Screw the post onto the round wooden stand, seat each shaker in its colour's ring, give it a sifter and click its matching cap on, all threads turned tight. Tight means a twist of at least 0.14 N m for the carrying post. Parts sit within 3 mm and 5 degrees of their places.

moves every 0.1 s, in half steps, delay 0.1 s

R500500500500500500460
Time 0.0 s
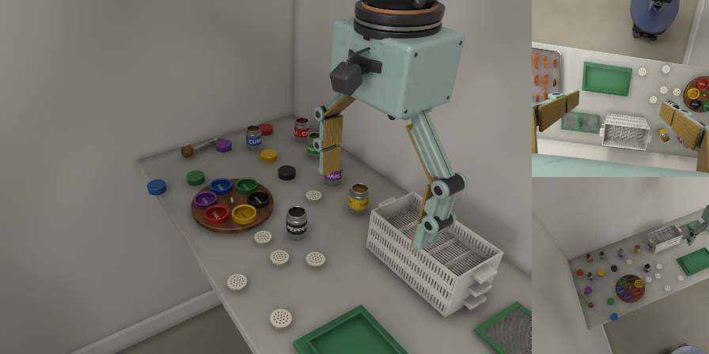C535 R535594366500600500450500587176e439443347

R492504514500500500460
R480508537501498498460
R464518565503498499460
R453524581503496499460
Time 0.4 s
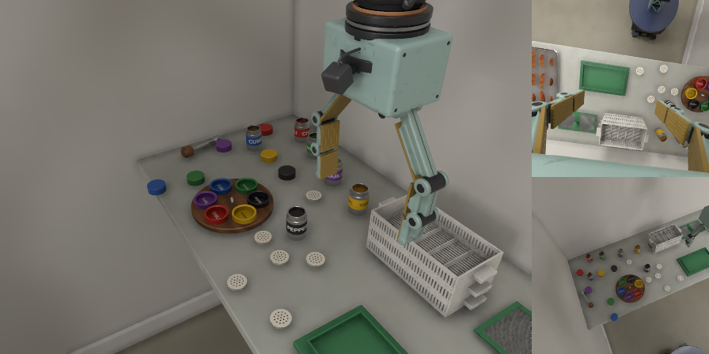C535 R531596373500600501449500586145e437443350

R447530592504496497460
R443532594504496497460
R443532594505496498460
R447532596507496499460
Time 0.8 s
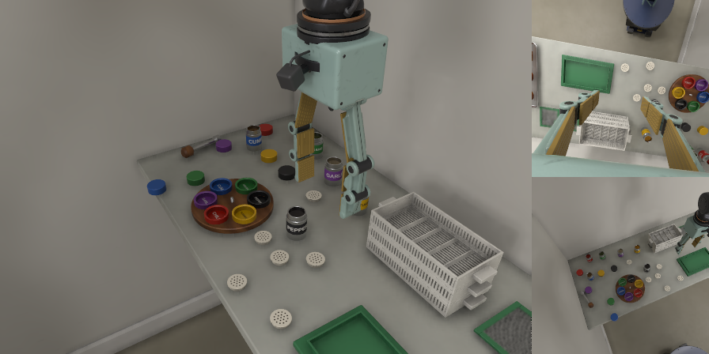C535 R520602392503600502447500585087e433442360

R444532597507496499461
R444532597507496499500
R444534597507496499500
R444534597506496501500
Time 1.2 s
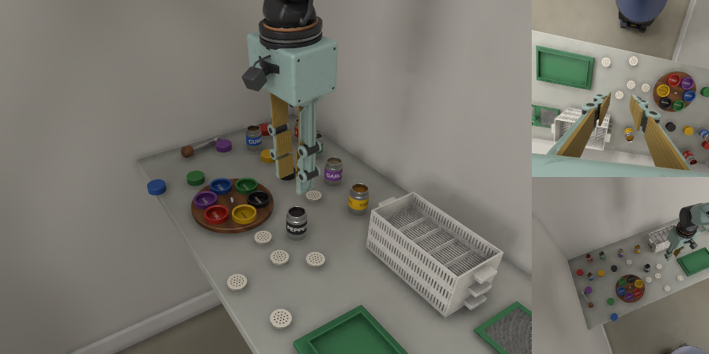C535 R509609412504600505445498583048e430442370

R444534597506496501500
R447534596507496499500
R445534595507496499500
R444532597507496499500
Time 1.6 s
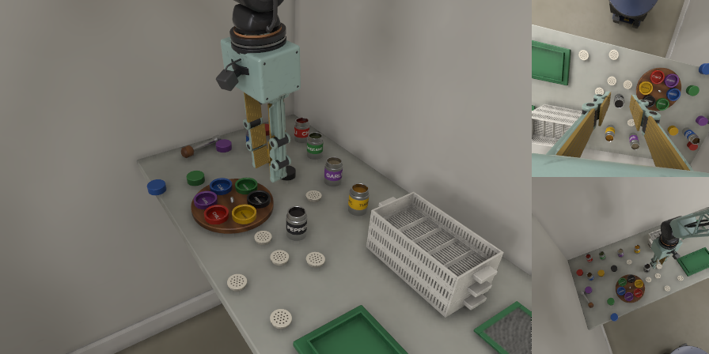C535 R497616432505600507442497582048e427445382

R446534598507496499500
R444532597507496499500
R445534595507496499500
R444534597507494499500
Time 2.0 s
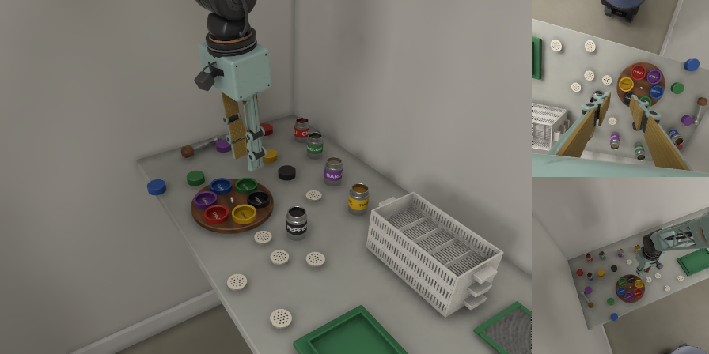C535 R486623452506599510440495580048e423448394

R444532597509494500500
R446532598
R446534598507496499500
R446534598507496499500
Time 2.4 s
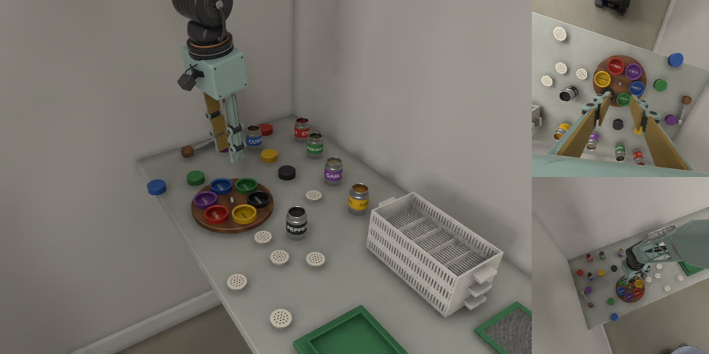C535 R474630472506599513438494578048e419454407

R445534595507496499500
R447532596507496499500
R446534598507496499500
R444534597509496500500
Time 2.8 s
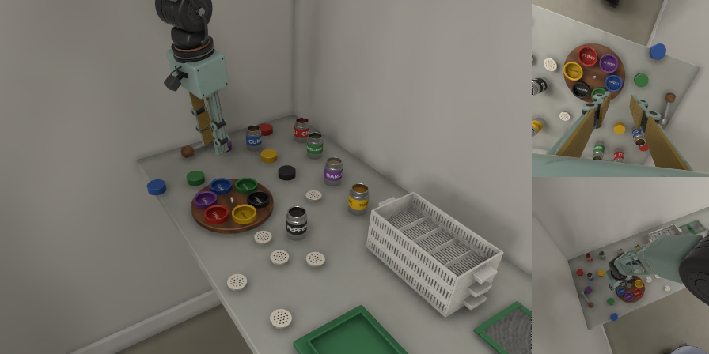C535 R463637492507599515436493576048e414460420

R444534597509494500500
R446532598
R446534598507496499500
R446536598507496499500
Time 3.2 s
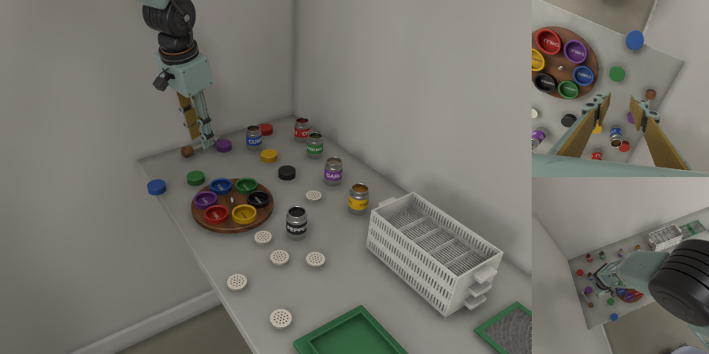C535 R451644512507598518433491574048e409468433

R448536590507496499500
R453536584507496499500
R462536564507496499500
R477534542
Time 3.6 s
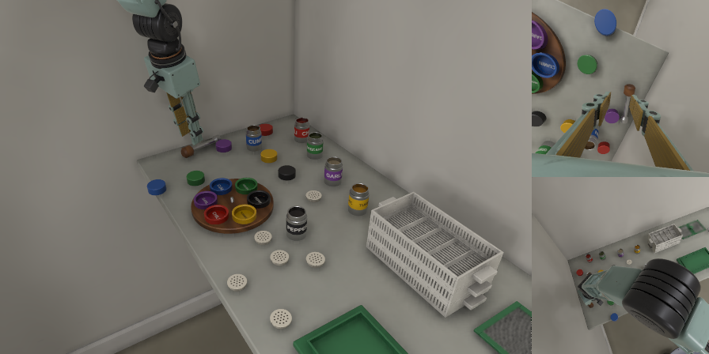C535 R441651528507598521432490572048e403477444

R487524523
hold
hold
hold
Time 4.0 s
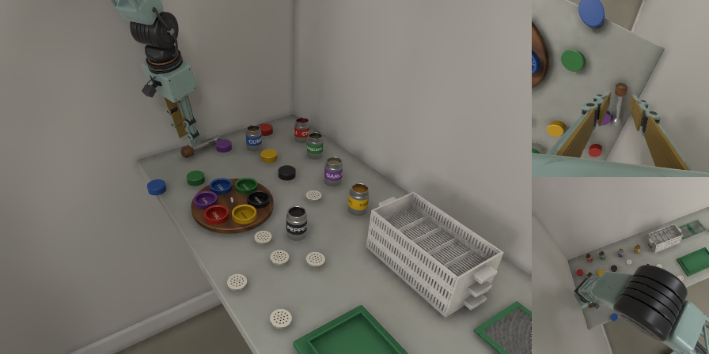C535 R440654531507597522431489572048e403479447

hold
R497520501
R495538502
R494550503
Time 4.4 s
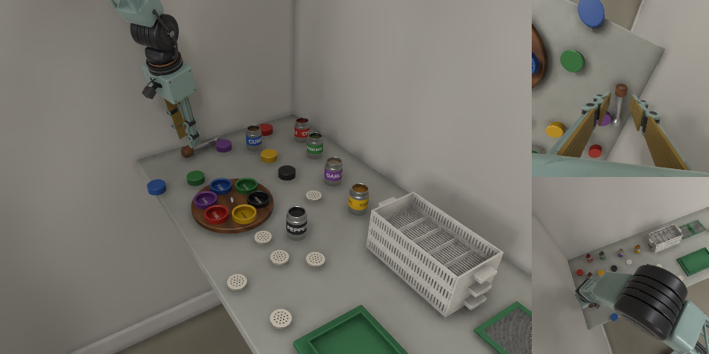C535 R439658531507597522431488572048e403482448

R495542502
R496534503
R498528503
R499514502
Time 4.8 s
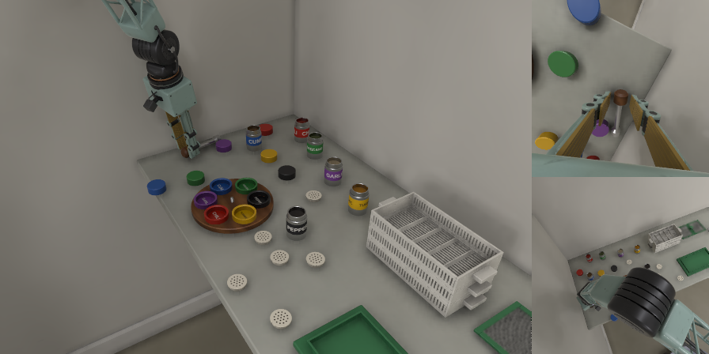C535 R438666532507597522431488572048e404487452

hold
hold
R500500500500500500460
R500500500500500500460
R500500500500500500460
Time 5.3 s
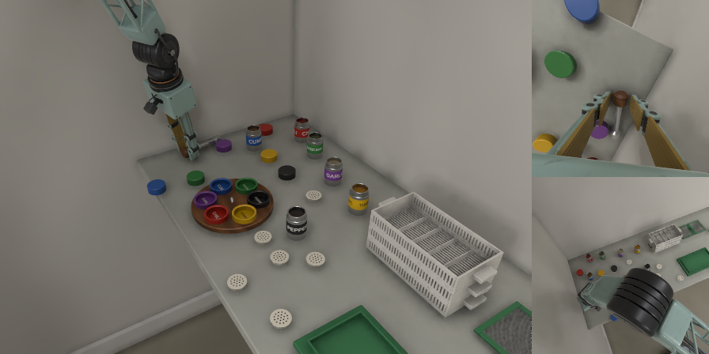C535 R438667532507597523431488572048e404487452

R500500500500500500460
R500500500500500500466
hold
R500496500
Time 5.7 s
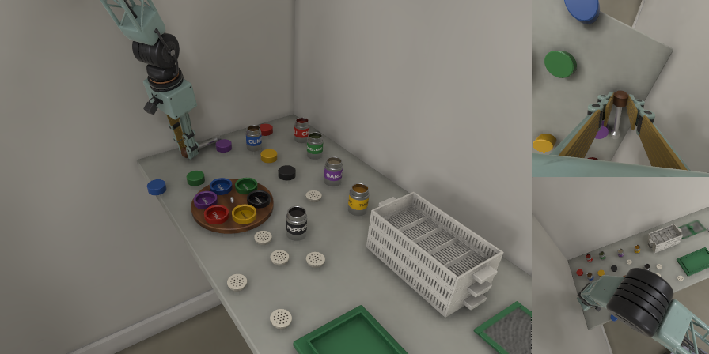C535 R438667532507597523431488572032e404487452

R500476500
R500452500500502504500
R502434497496508516500
R506432494493514526500
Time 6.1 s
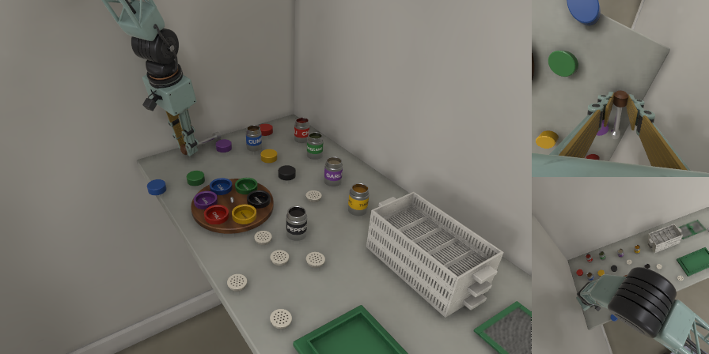C535 R438660532506597523432487572032e404482448

R509436489492516535500
R511434481493516537500
R517438473493518537500
R522444464493518537500
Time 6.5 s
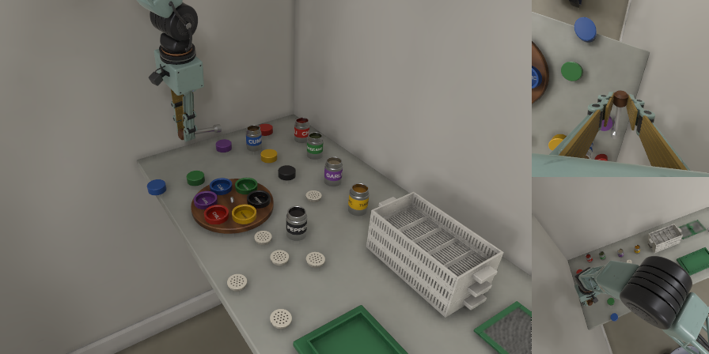C535 R440647529487598517445478581032e412479441

R528456458491518536500
R533464452491516536500
R536474447491516536500
R537480442492518539500
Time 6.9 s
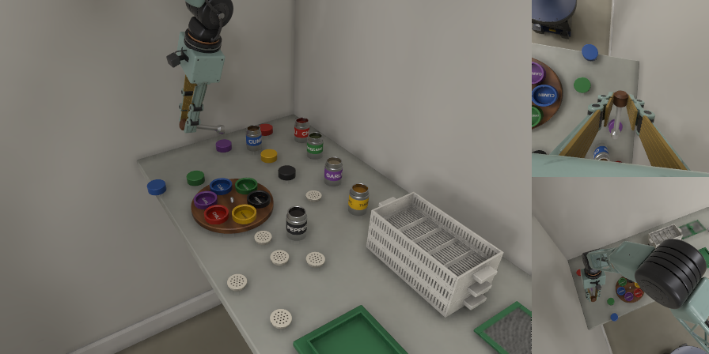C535 R446638520466593515462472588032e425481435

R537484443492518539500
R539488442491518536500
R539492442491518536500
R538492439491518536500
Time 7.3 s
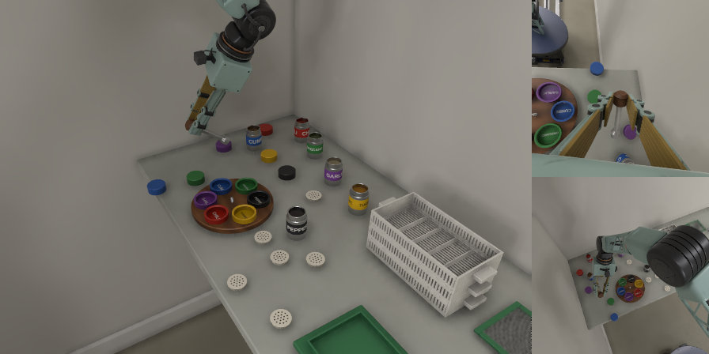C535 R453634508446583516482470594032e441488428

R538492441491516536500
R537490441491516536500
R539490442491516536500
R539490442491518536500
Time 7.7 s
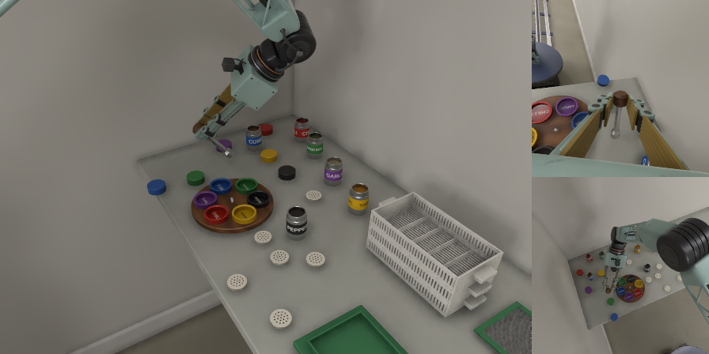C535 R461632496430569519500474597032e455497421

R537492441491518536500
R537492441491518536500
R537492441493518537500
R539492442493518537500
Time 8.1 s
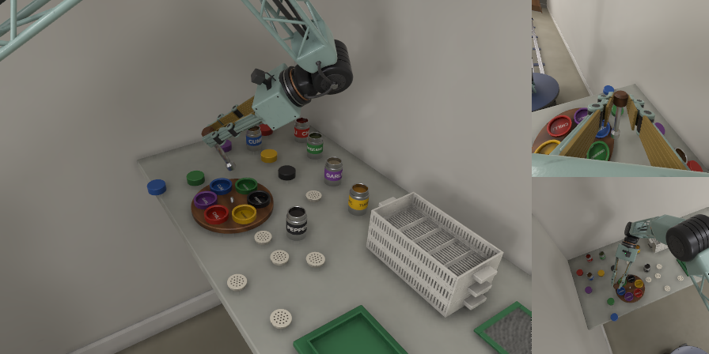C535 R469630484418552525519482597032e469507412

R539496442493516537500
R538502443492516535500
R533508449493516533500
R527516456493514528500
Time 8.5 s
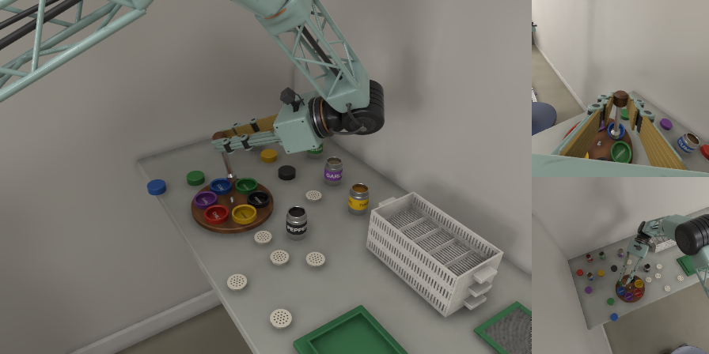C535 R477629473412533534534494594032e480518402

R519524470497508519500
R512528482
R505518491
hold
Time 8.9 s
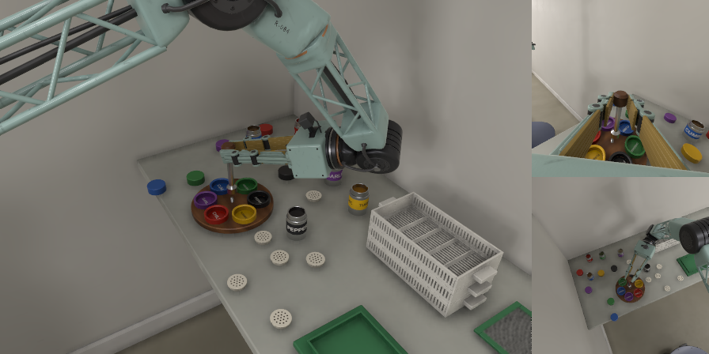C535 R480634467410524538539500592032e485527399

R500500500
hold
hold
R497502498
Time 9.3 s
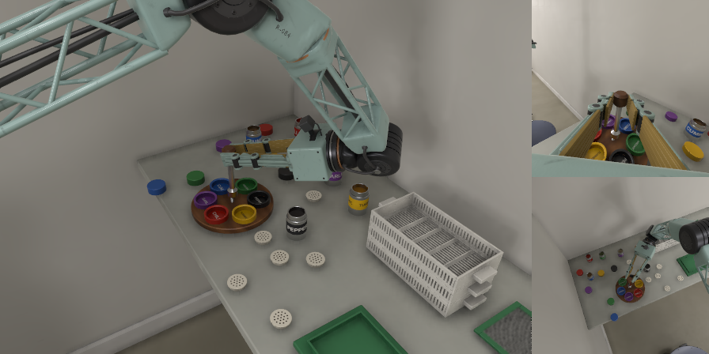C535 R480634467411524538539500592032e485526399

R496504495
R497506496
R499506497
R500508500
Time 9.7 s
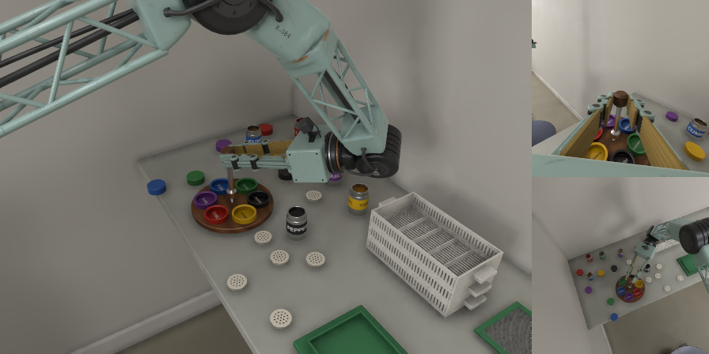C535 R480635466411524538539500592032e485527399

R499508502
R499510502
R500510500
R501510498
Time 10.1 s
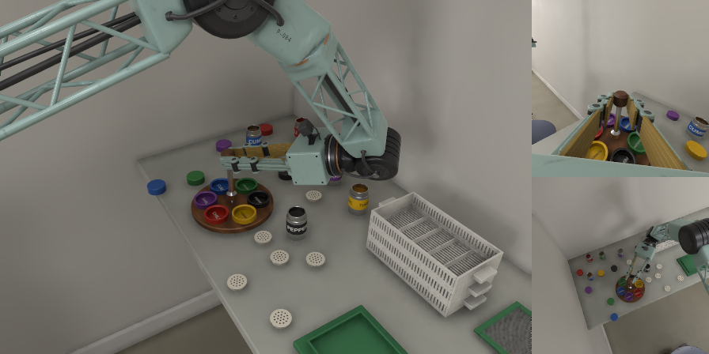C535 R480637466411524537539500592032e486528399

R500508500
R500508500
R500508500
hold
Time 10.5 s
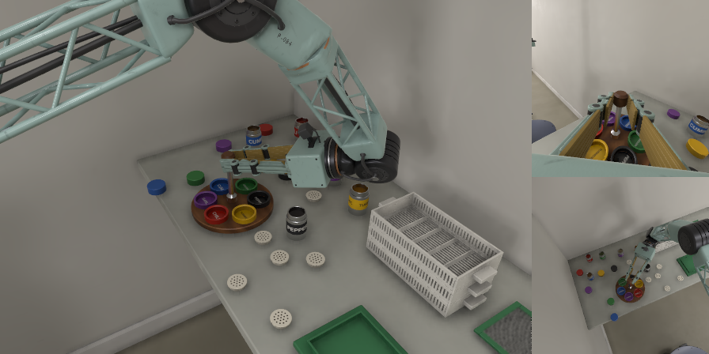C535 R480638466410524537539500592032e486529399

R500500500
hold
hold
hold
hold
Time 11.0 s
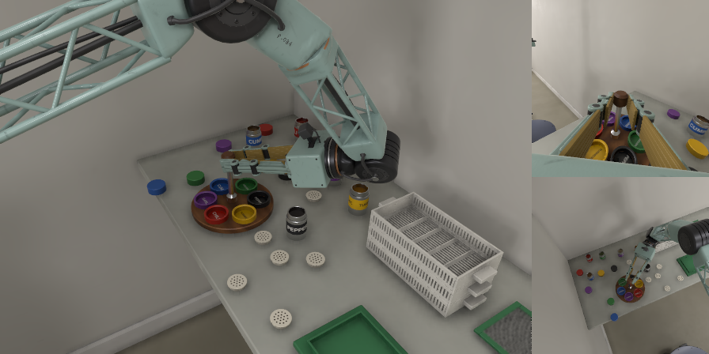C535 R480638466411524538539500592032e486529399

hold
R501500498500500500520
hold
R498500499
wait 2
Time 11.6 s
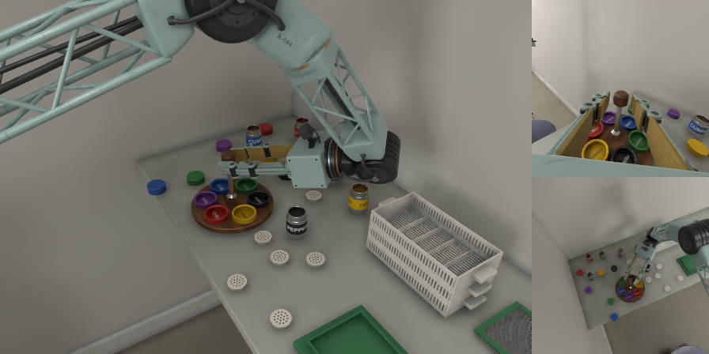C535 R480638466411524538539500592052e486529399

hold
R500500500499498497500
R502498501498494492500
R501496503494488485500
R498496503492482477500
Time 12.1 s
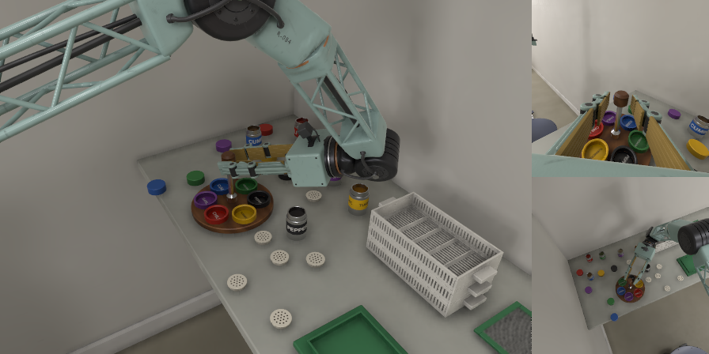C535 R480638466410527535536500593052e484527400

R497494505490476472500
R497494505491474470500
R500496504492474468500
R498496503493474467500
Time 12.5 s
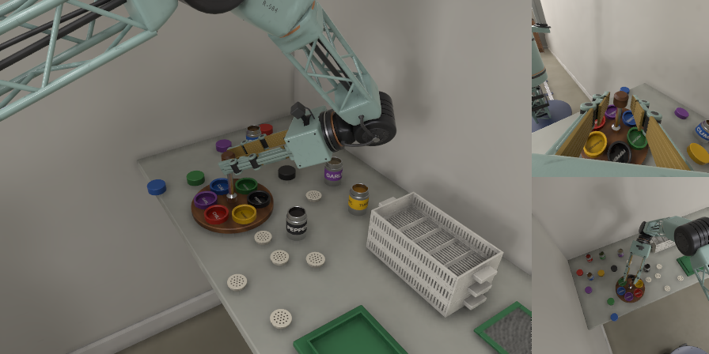C535 R480637467413545519521500598052e477518407

R496496503495474468500
R495496504497474469500
R496496503497476469500
R495494504498476467500
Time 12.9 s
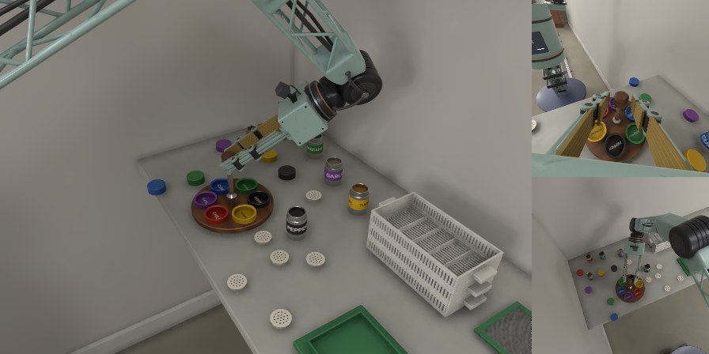C535 R479637468423564503504499600052e467507413

R495494504501474466500
R496498503502474467500
R496498503502474467500
R497496501505474466500
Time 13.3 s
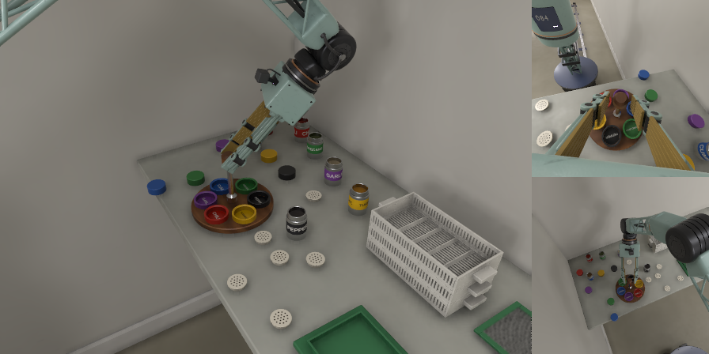C535 R478636468439579492486499599052e456494417

R495496502505474466500
R494496499507476467500
R495498502509476468500
R496498500510476469500
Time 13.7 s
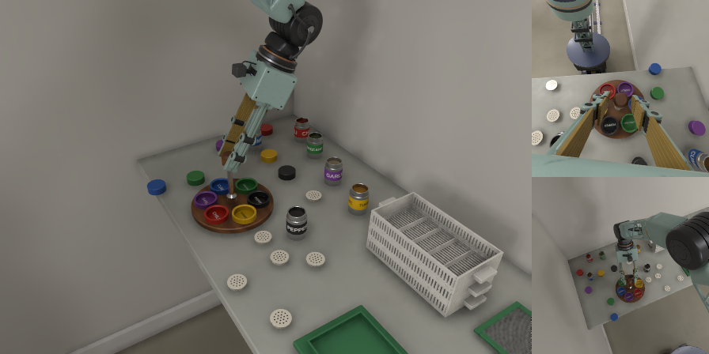C535 R477636468460591488469499595052e443481418

R496498500510474469500
R496498500512474470500
R496498500514476471500
R497498498516476472500
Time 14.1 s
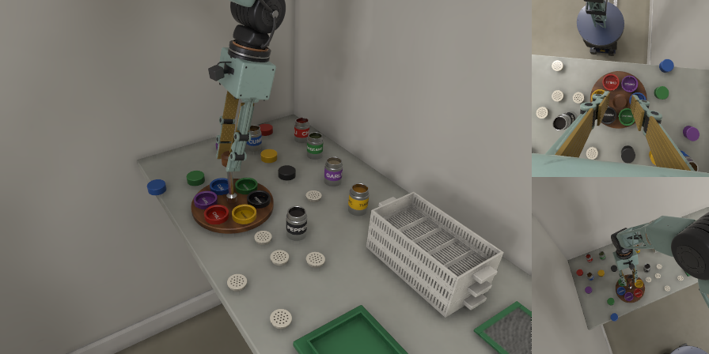C535 R476636468482598490452499588052e432468416

R497498498515478474500
R497498498513482480500
R498500499510488487500
hold
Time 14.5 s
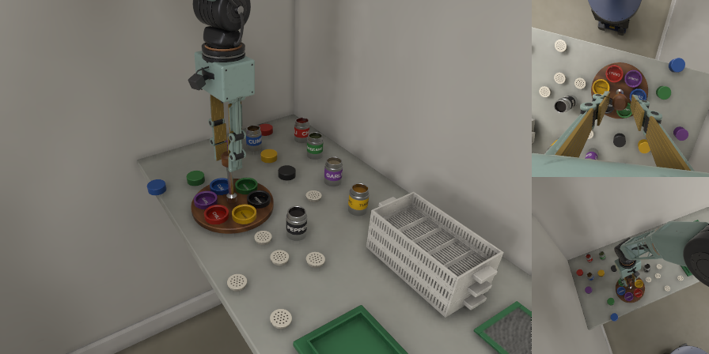C535 R476635468498600499440500580052e425460412

hold
R500500500
hold
R500500500500488500500
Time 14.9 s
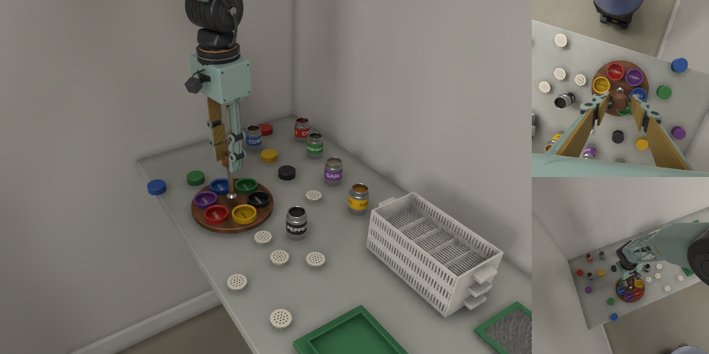C535 R476635468500600500439500579052e424460412

R500502500500458500500
R500500500500430500500
R500500500500418500500
R501500498500418500500
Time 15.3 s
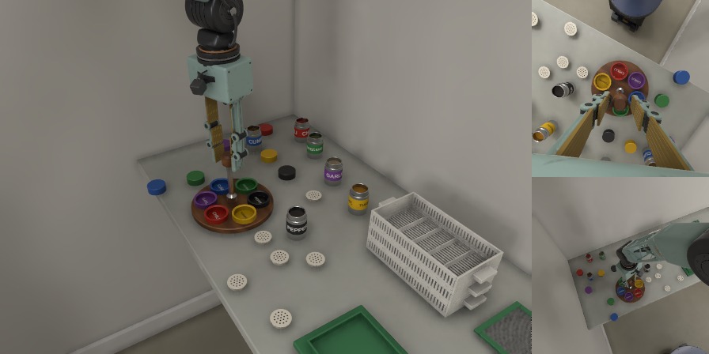C535 R476635468500600500415500553052e424460412

R501502498500418500500
R500500500500430500500
R500500500500462500500
R500500500500488500460
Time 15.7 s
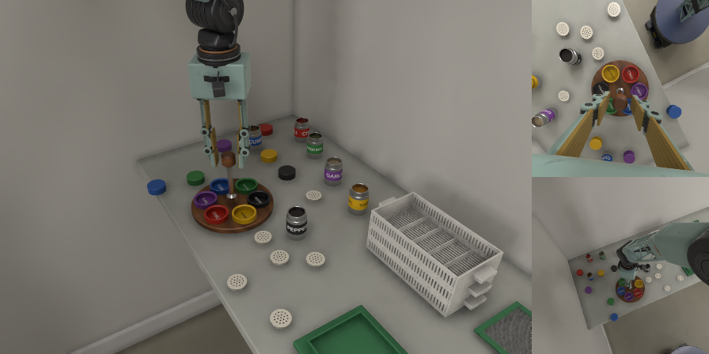C535 R476636468500600500400500503052e425460412

R500500500500500500460
R500500500500502500460
R500500500500500500460
R500500500500500500466
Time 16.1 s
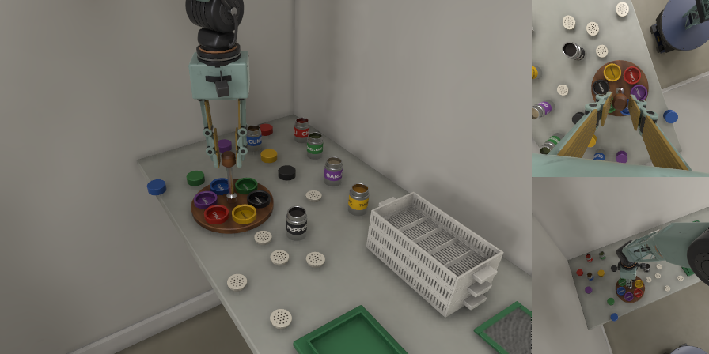C535 R476636468500600500400500502033e425460412

hold
R500500500500514500500
R498500499500544500500
R498500499500572500500
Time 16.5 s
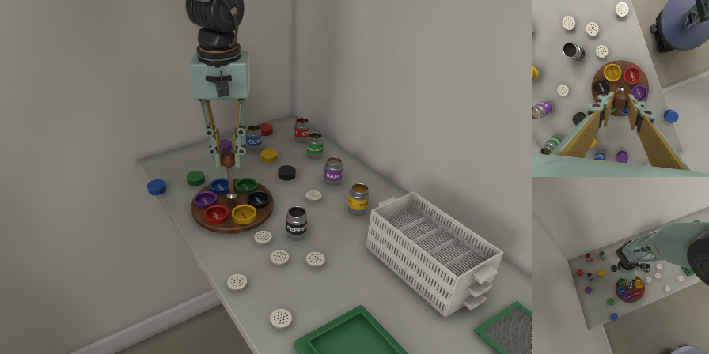C535 R476636468500600500400500509032e425460412

R500500500500582500500
R500500500500584500500
R500500500500584500500
R500500500500586500500
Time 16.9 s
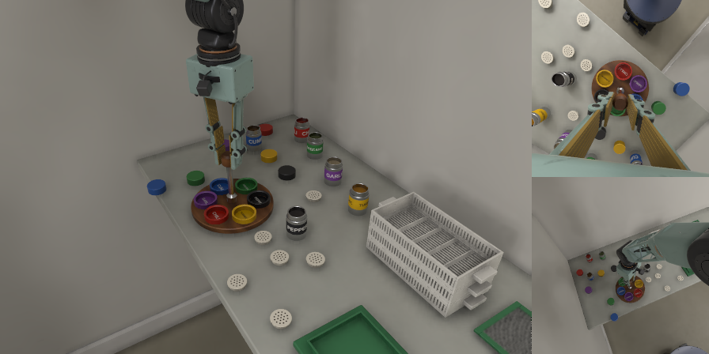C535 R476636468500600500422500563032e425460412

R500500500500584500500
R500500500500584500500
R500500500500584500500
R500500500500584500500
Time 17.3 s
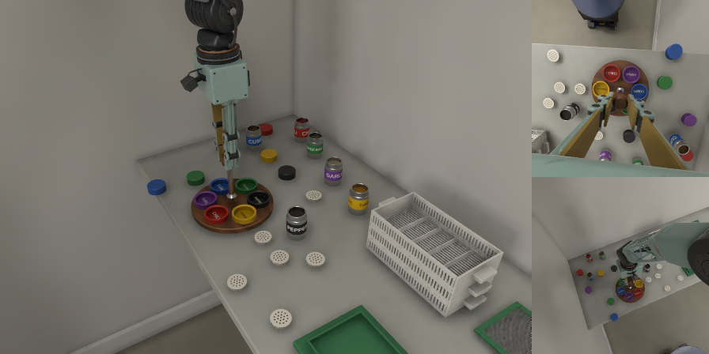C535 R476636468500600500472500596032e424460412

R500500500500584500500
R500500500499584502500
R500500500500584500500
R499500497500586500500
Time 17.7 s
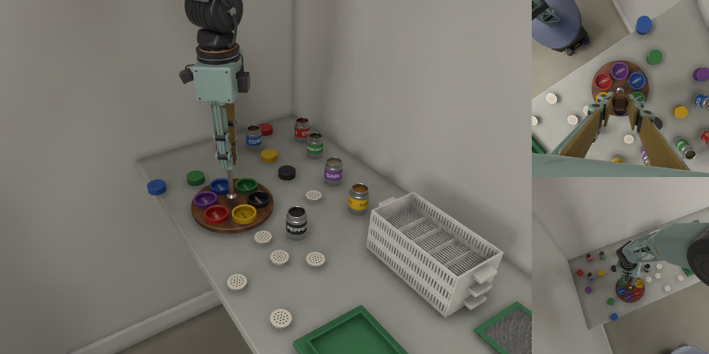C535 R476636468500600500532500595032e424460412

R500500500500584500500
R501500498499584502500
R499500497500584500500
R499500497500584500500
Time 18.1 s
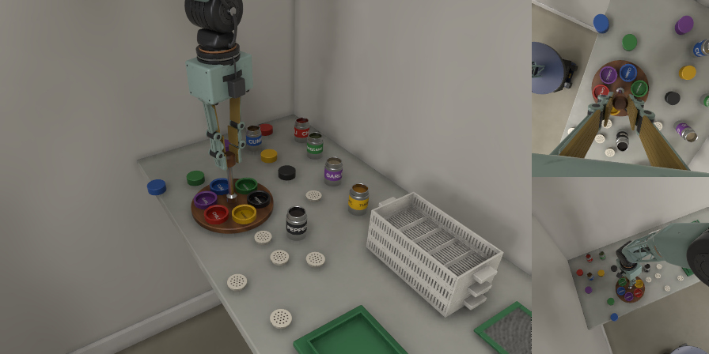C535 R476636468500600500581500559032e424460412

R498500499499584502500
R500500500499584502500
R498500499500584500500
R498500499502584501500
